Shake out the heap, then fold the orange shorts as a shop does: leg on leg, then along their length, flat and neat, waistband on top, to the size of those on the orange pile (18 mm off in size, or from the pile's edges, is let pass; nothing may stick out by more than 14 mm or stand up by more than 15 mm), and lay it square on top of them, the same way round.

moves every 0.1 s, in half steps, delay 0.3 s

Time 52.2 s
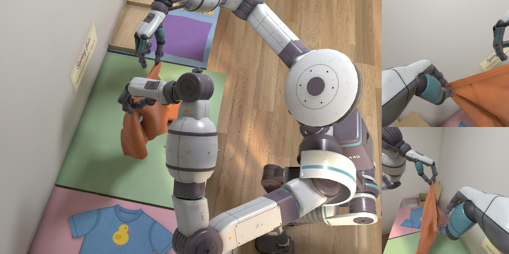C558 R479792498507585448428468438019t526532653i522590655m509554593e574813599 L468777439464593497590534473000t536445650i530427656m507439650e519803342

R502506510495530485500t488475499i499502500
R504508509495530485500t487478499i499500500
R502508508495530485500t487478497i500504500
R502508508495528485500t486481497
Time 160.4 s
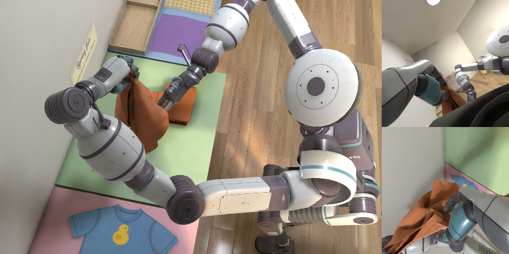C558 R492805466467449421454582466060t521518653i530598655m506598655e592791606 L467751446530582549457557430000t521445651i529430655m506434652e507800374

hold
hold
hold
hold
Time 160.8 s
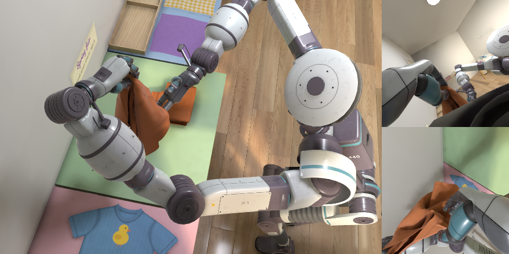C558 R492805466467449421454582466060t521518653i530598655m506598655e592790606 L466752446530582549457557430000t521445651i529430655m506434652e507800374

hold
hold
hold
hold
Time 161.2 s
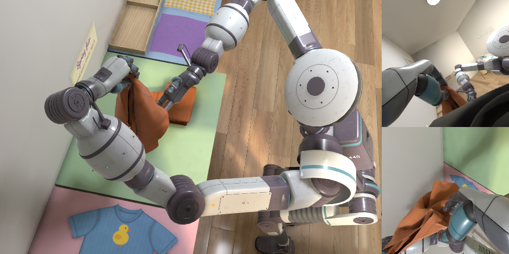C558 R492805466467449421454582466060t521518653i530598655m506598655e592790605 L466751446530582549457557430000t521445651i529430655m506434652e507800374

hold
hold
hold
hold
hold
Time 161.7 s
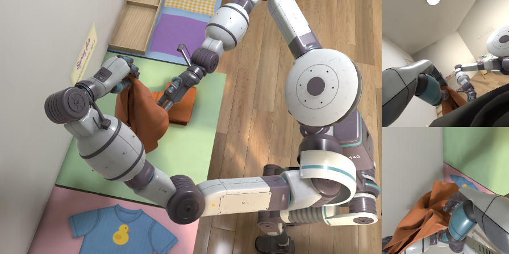C558 R492805466467449421454582466060t521518653i530598655m506598655e592790605 L466752446530582549457557430000t521445651i529430655m506434652e507800374

hold
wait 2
R499496494t500501500m500499500
R497494488i500499500e490494493
R494492483
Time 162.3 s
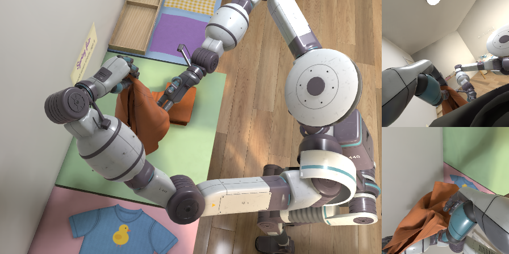C558 R492805466467449421454582466060t521518653i530598655m506598655e592790605 L466752446530582549457557430000t521445651i529430655m506434652e507800374

R494492483t500501500m500499500
R495488480i500499500
R494488478t500502500i500498500m500498500e484480483
R492488477t500503500i500497500
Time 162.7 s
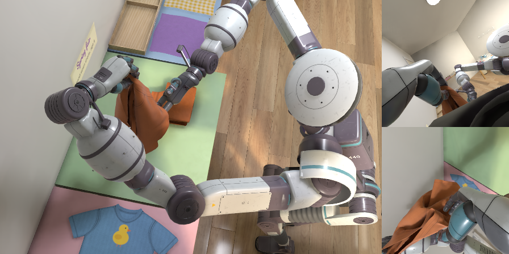C558 R491804464467449421454582466059t521518653i530597655m506598655e591789604 L466752446530582549457557430000t521445651i529430655m506434652e507800374

R491488476t500501500i500499500
R493488475t500501500e483478482
R494488477t500501500i500499500m500499500
R493490481i500499500
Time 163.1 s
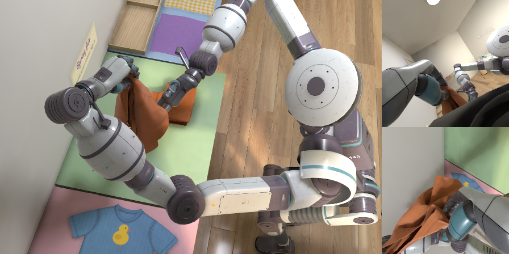C558 R490801459467449421454582466055t521520653i530595655m506596655e587785601 L466751446530582549457557430000t521445651i529430655m506434652e507800374

R493488481m500499500
R496492482
R498492486
R498496492
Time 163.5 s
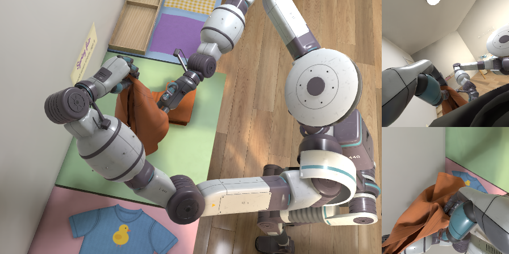C558 R488799455467449421454582466053t521521653i530595655m506595655e584780597 L466752446530582549457557430000t521445651i529430655m506434652e507800374

hold
hold
Rt500501500i500497500m500498500
Ri500499500m500499500
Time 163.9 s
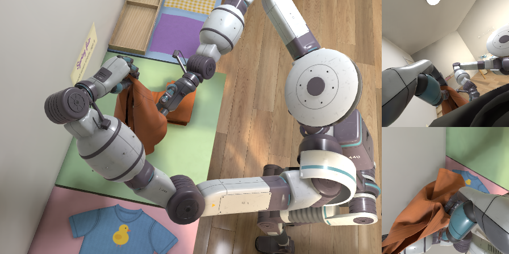C558 R488798452467449421454582466053t521521653i530595655m506595655e582777594 L466751446530582549457557430000t521445651i529430655m506434652e507800374

R500498500t500507499i500495499m500497499
Rt500501500i500498500m500498500
Rt500501500m500499500
Rt500507499i500495499m500497499
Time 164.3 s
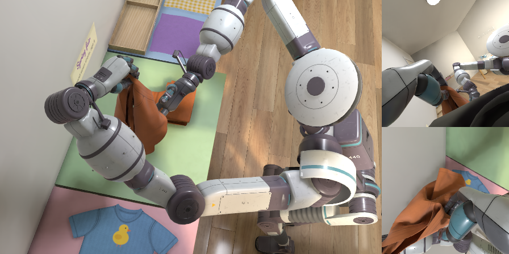C558 R488798452467449421454582466051t521522653i530593655m506593655e582777594 L466752446530582549457557430000t521445651i529430655m506434652e507800374

Rt500501500i500498500m500499500
R499500498t500502500i500498500m500497500
Rt500504500i500497500
Rt500499500i500499500m500500501
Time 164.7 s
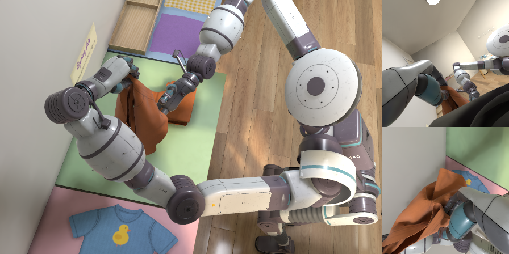C558 R488798452467449421454582466044t521526653i530590654m506591654e582777594 L466751446530582549457557430000t521445651i529430655m506434652e507800374

Rt500502500i500499500m500497500
Rt500501500i500499500m500499500
Rt501511499i500493499m500496499
Rt500500501i500498500m500498500
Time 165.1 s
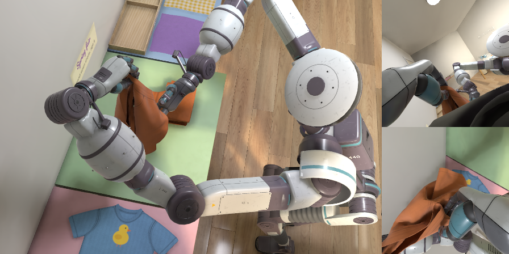C558 R488798452467449421454582466039t521528653i530587654m506589655e582777594 L466752446530582549457557430000t521445651i529430655m506434652e507800374

Rt500501500i500499500
Rt500505499i500496500m500497500
Rt500510498i500493499m500496499
Rt501518495i500488497m500493498
R499498498t499497502i500502501m500499501
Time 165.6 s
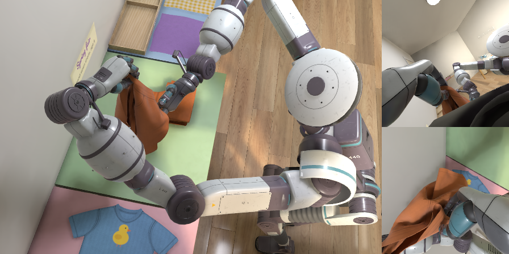C558 R488798452467449421454582466032t522532653i530583654m506585654e582777594 L466751446530582549457557430000t521445651i529430655m506434652e507800374

Rt500497502i500501501m500500501
Rt500503500i500496500m500498500
Rt501513496i500489497m500494498
hold
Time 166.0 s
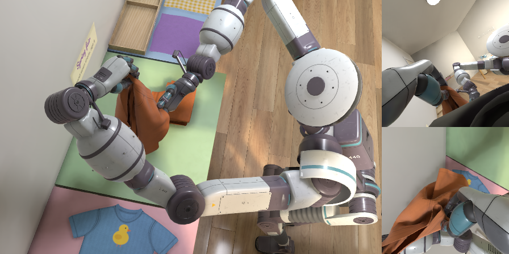C558 R488798452467449421454582466012t522545650i530575653m506580653e582777594 L466751446530582549457557430000t521445651i529430655m506434652e507800374

Rt501508497i500494498m500496499
Rt501513495i500491497m500495499
Rt502515494i499489496m500495498
R499500498t502517494i499488496m500495499
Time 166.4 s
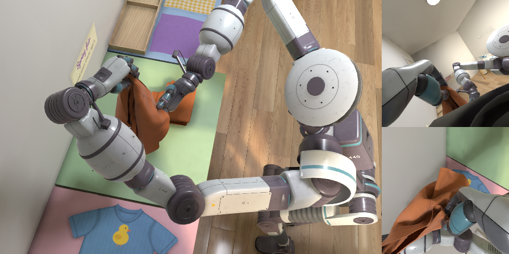C558 R488798452467449421454582466003t522550650i530569652m506576653e582777594 L466751446530582549457557430000t521445651i529430655m506434652e507800374

Rt502518493i499487495m500496499
R499498498i500486495m500496499
Rt503519493i500484495m500496499
Ri500484494m500496499
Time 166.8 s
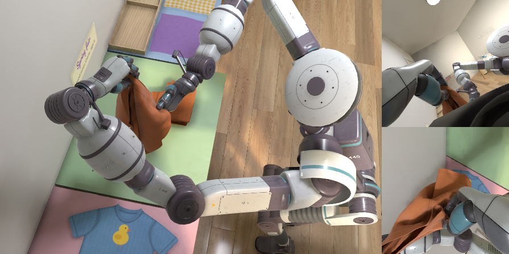C558 R488798452467449421454582466000t522551649i529569652m506571651e582776594 L466751446530582549457557430000t521445651i529430655m506434652e507800374

Rt503520492i499483494m500496499
Rt503521491i499482493m500495498
hold
Rt503522491m501495499
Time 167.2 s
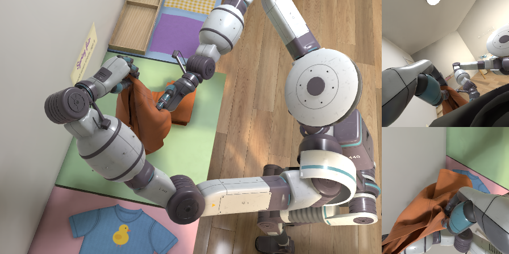C558 R487797452467449421454582466000t522552650i530569653m506569652e582776593 L466751446530582549457557430000t521445651i529430655m506434652e507800374

hold
Ri499482493
Rt503523490i499481492m500495497
Rm500495498
hold
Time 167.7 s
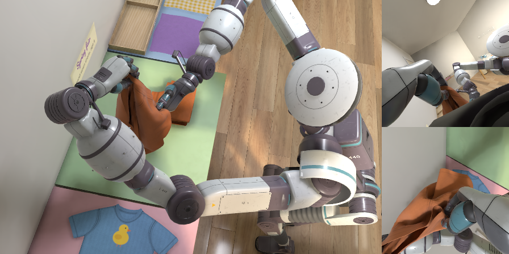C558 R487797452467449421454582466000t522552651i530569654m506567652e582776593 L466751446530582549457557430000t521445651i529430655m506434652e507800374

hold
Ri500480492
hold
Rt503524490m500495498
hold
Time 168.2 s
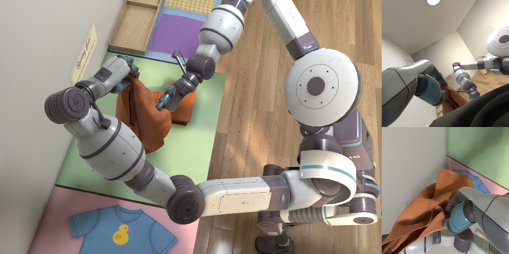C558 R487797452467449421454582466000t522552651i530569654m506567652e582776593 L466751446530582549457557430000t521445651i529430655m506434652e507800374

hold
Ri496481492m501495498
hold
Rt502524489
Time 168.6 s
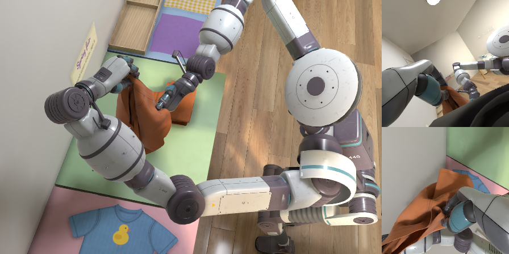C558 R487797452467449421454582466000t523552651i533568654m506566652e582776593 L466751446530582549457557430000t521445651i529430655m506434652e507800374

Ri499480491m500494497
hold
hold
Ri496481492
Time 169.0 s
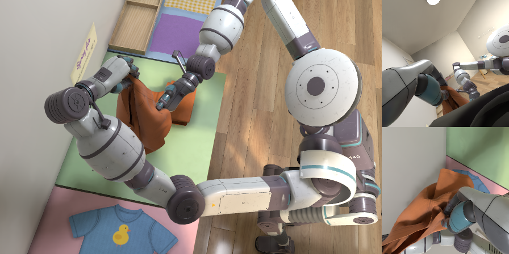C558 R487797452467449421454582466000t521552651i530568655m507566653e582776593 L466751446530582549457557430000t521445651i529430655m506434652e507800374

hold
hold
hold
Ri500480491
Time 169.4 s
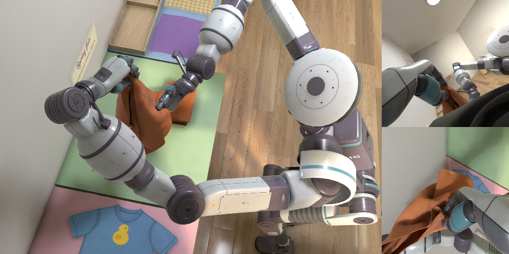C558 R487797452467449421454582466000t522552651i532568654m506566652e582776593 L466751446530582549457557430000t521445651i529430655m506434652e507800374

hold
hold
Rt505525490
hold
hold
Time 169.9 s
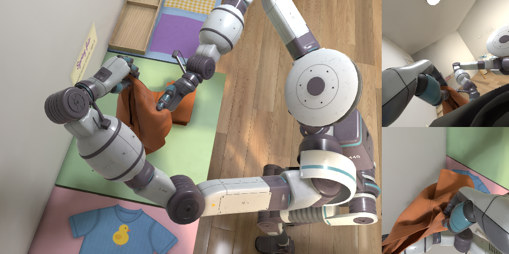C558 R487797452467449421454582466000t520552651i528568654m506566652e582776593 L466751446530582549457557430000t521445651i529430655m506434652e507800374

Rt505525489i501479491
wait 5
R502500504503500503500 L499500498499494498500
R502500508508498507500 L500502496499488498500
R501500511511498510500 L501504493497482499500
R499502512513498509500 L503504492497482499500
R499500512513498509500 L504504494497480499500
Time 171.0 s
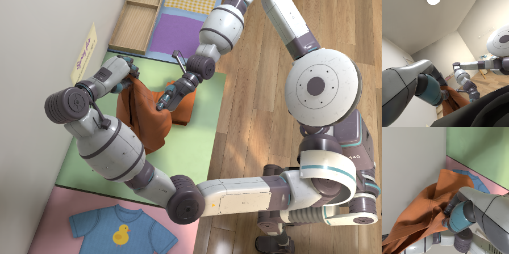C558 R487797452467449421454582466000t520552652i528569655m506566653e582776593 L466751446530582549458557430000t521445651i529430655m506434652e507800374

R498500514514498511500 L501506493499478498500e510514451
R499498516515498513500 L501506493499476498500
R499498518515498513500 L502506490497476499500
R499500518517498512500 L504508489497474499500
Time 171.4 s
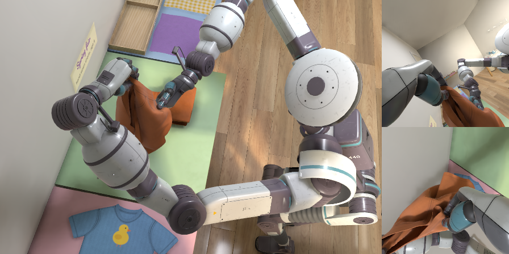C558 R488798454471453416450582472000t520552652i528569655m506566653e584777595 L466752445525583551467556424000t521445651i529430655m506433652e509803366

R498498521517500514500 L504508489497474499500
R498496521518498516500 L501510488497472499500
R498496521520498515500 L503510488497470499500
R497496523520498515500 L504512489497470499500
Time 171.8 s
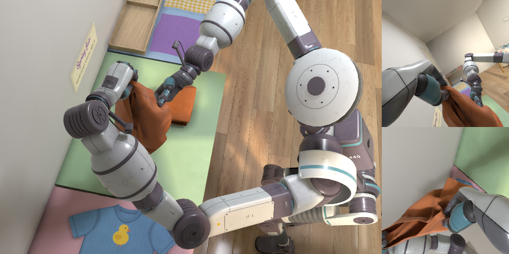C558 R488798457476461411442579481000t520552652i528569655m506566653e587778598 L466754444516584552482555418000t520445651i529430655m506433652e511806356

R497492523521498517500 L506514489497470499500
R498492525521498517500 L505514487497468497500e533504438
R498492525521498517500 L505514487497466497500e534500440
R497490523522498519500e509526514 L505516487497466499500
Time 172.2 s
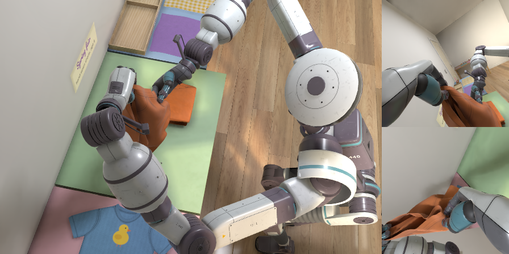C558 R487798461481471406434575491000t520552652i528569655m506566653e590779600 L466756441506585552500553415000t520445651i529430655m506433653e515809346

R496488524522498519500e506534517 L508518488497466499500
R494490525522498519500e503538516 L506520489496466500500
R494490525522496519500e502536514 L506520489495466498500
R496488524522496519500e504532514 L507520490495464498500
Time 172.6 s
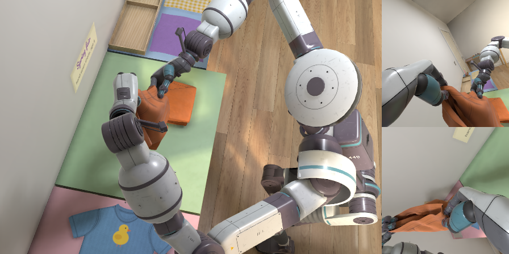C558 R487797466485482403427568499000t520552652i528569655m506566653e593783603 L467759439497586551518550415000t520445651i529431655m506433653e522810335

R495484522522498519500e500528509 L508518490497464499500
R494486520522498519500e499524507 L509522491496466500500
R493484519522498519500e500514504 L507522492496466500500
R493486519521498517500 L506524495495466498500
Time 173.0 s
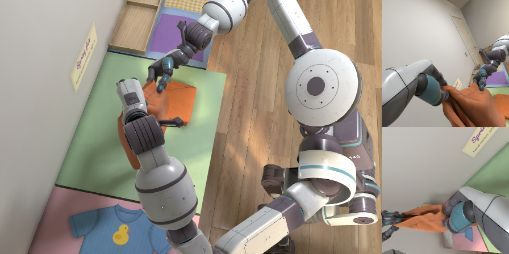C558 R486795471489498401417556508000t520552652i528569655m506566653e594790606 L467764436485588545541547422000t520445651i529431654m506433653e528809325

R494484516521498517500e497504499 L507522497497466497500
R494486516521498517500e496512502 L509520496497468499500
R495486513521498517500e496508500 L508520498496468500500
R494486511521498517500 L506520499495468498500
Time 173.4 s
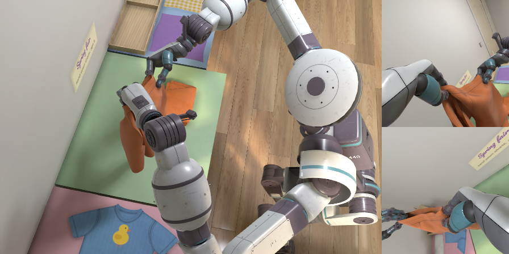C558 R485793475490512401411543515000t520552652i528569655m506566653e594793607 L469769435476589537559544432000t520445651i529431654m506433653e534807320

R495486509521498517500 L507520501495470498500
R493488510518498516500 L507518501496472500500
R495488509517498514500 L507516501496472500500
R495490509517498514500e497498497 L505516502495472498500
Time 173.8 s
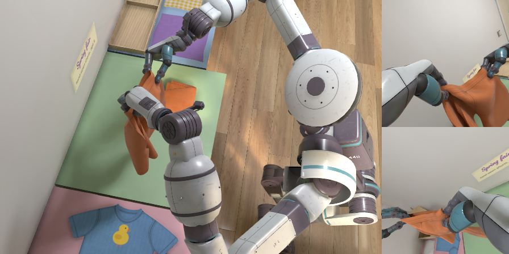C558 R484790478489525404406530519000t520552652i528569655m506566653e593794607 L470773434470591529573542447000t520445651i529431654m506432653e536804318

R496492506517498512500e491512500 L506514504495474498500
R496494506515498513500 L506514504495476498500
R496492506514498511500 L503512503496478500500
R497492503514498511500 L503512503496480500500
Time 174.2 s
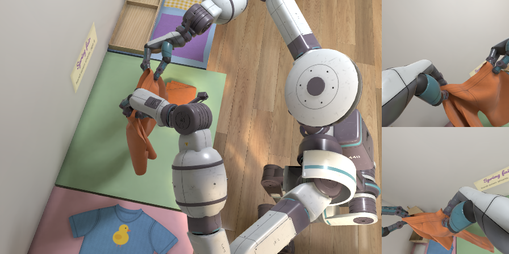C558 R483788480487537408404517520000t520552652i528569655m506566653e593792607 L471777433466592521583540461000t520445651i529431654m506432653e535802319

R499492503511500510500 L504510505497482499500
R499494503511500510500 L504510505497482499500
R497494503510500508500 L503508503497484499500
L503504501
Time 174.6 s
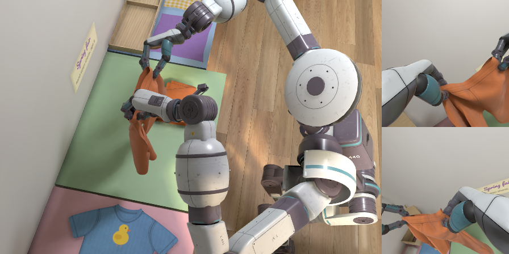C558 R482787481485545412402507520000t520552652i528569655m506566653e592793606 L472780434464592513588538474000t519445651i529431654m506432653e533799323

hold
hold
hold
hold
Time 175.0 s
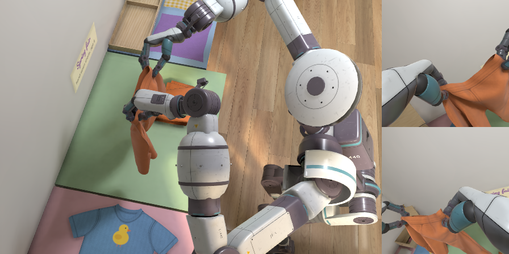C558 R481787482483550415402501520000t520552652i528569655m506566653e592792606 L472781434463593508591538482000t519445651i529431654m506432653e531797325

hold
hold
hold
L500500500
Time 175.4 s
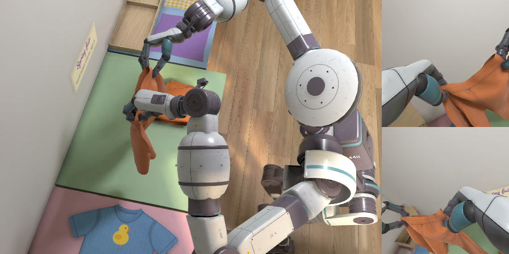C558 R481787482483550415402501520000t520552652i528569655m506566653e592792606 L472781434463593508591537482000t519445651i529431654m506432653e531797325

hold
hold
hold
hold
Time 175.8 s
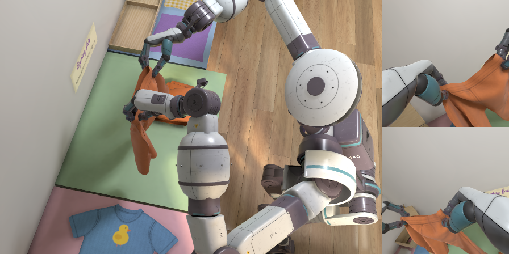C558 R481787482483550415402501520000t520552652i528569655m506566653e592792606 L472781434463593508591538482000t519445651i529431654m506432653e531797325

hold
hold
hold
hold
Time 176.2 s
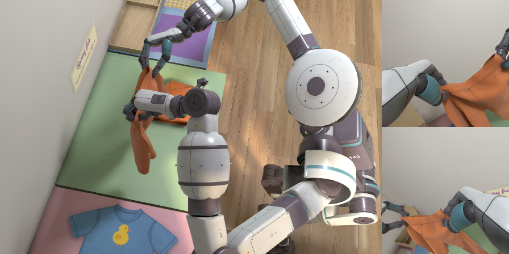C558 R481787482483550415402501520000t520552652i528569655m506566653e592792606 L472781434463593508591537482000t519445651i529431654m506432653e531797325

hold
hold
hold
hold
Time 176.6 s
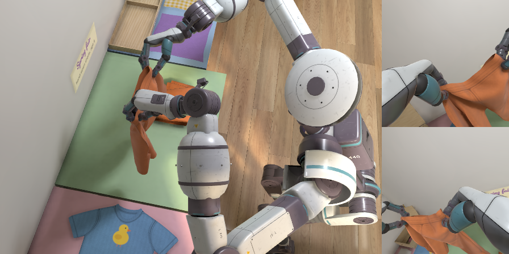C558 R481787482483550415402501520000t520552652i528569655m506566653e592792606 L472781434463593508591537482000t519445651i529431654m506432653e531797325

hold
hold
hold
hold
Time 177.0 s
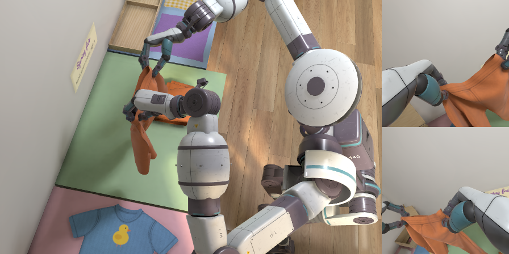C558 R481787482483550415402501520000t520552652i528569655m506566653e592792606 L472781434463593508591537482000t519445651i529431654m506432653e531797325

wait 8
R500504500 L500504500496498502500
R500508500 L500508500492496502500
R501512502 L500512500488494503500
R501512502 L500514500486494504500e497488508
R501514502 L500518500486494504500e499486507
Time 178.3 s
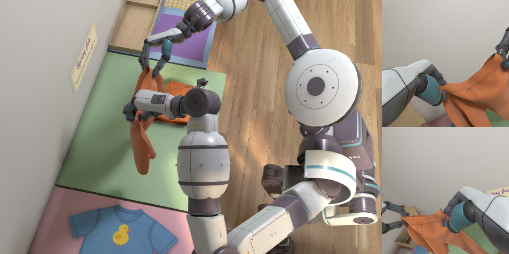C558 R481787482483550415402501520000t520552652i528569655m506566653e592792606 L472782434463593506591538482000t519445651i529431654m506432653e531797326

R502516499 L500518500485494505500
R502518499 L500522500483492506500
R500520500 L500522500483492506500
R499520503 L500522500483492506500
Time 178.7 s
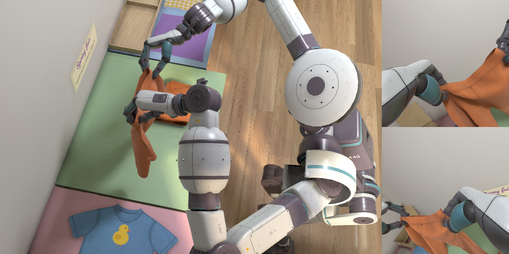C558 R481790482483550415402501520000t520552652i528569655m506566653e592793606 L472785434460592496591538483000t519445651i529431654m506432653e530795327

R501520502 L502522499483492506500
R500518500 L502520499483492506500
R500518500e503500501 L502520499483492506500
R500516500 L500518500485494505500
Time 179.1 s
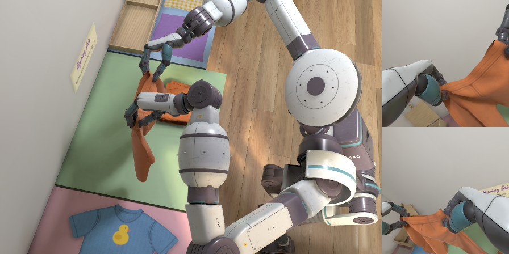C558 R481794482483550415402501520000t520552652i528569655m506566653e592795607 L472789433457589483590540483000t519445651i529431654m506432653e529793330

R502514499 L500516500486494504500
R502512499 L500514500488494503500
R500510500 L500512500490496502500
L500508500
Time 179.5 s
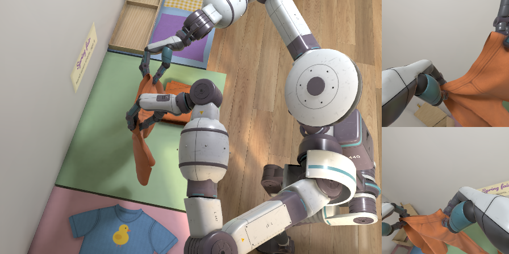C558 R481797482483550415402501520000t520552652i528569655m506566653e593796607 L472793432455585472589542482000t519445651i529431654m506432653e527792333

R500502500
hold
hold
hold
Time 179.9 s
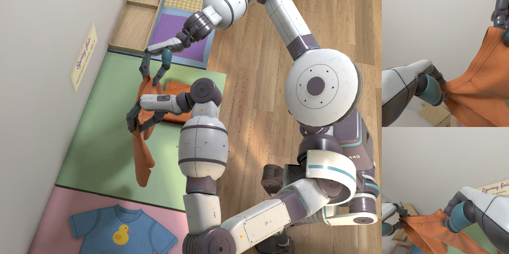C558 R481799482483550415402501520000t520552652i528569655m506566653e593797608 L472795432454582466589542482000t519445651i529431654m506432653e526792335

hold
hold
hold
hold
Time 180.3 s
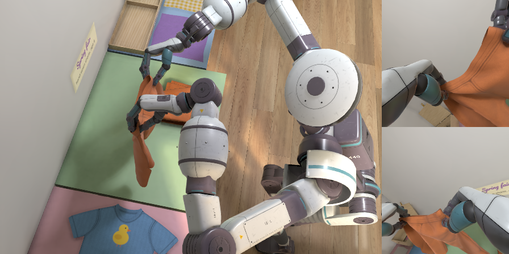C558 R481799482483550415402501520000t520552652i528569655m506566653e593797608 L472795432454582466589542482000t519445651i529431654m506432653e526792335

hold
hold
hold
hold
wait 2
